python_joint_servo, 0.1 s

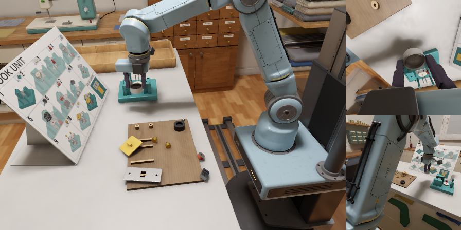R joints 14 21 10 91 -27 81 -105, 551 -59 109, 0 0 -100, 98 -21 0, 43. Torso joints 326. Camera 533 727 542, -8 -81 -59, -99 12 -3
arm.servo_j([0.246, 0.364, 0.173, 1.587, -0.465, 1.412, -1.828])
arm.gripper.move(0.043)
torso.move(0.326)

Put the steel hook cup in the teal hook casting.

arm.servo_j([0.335, 0.387, 0.151, 1.549, -0.467, 1.429, -1.946])
arm.gripper.move(0.040)
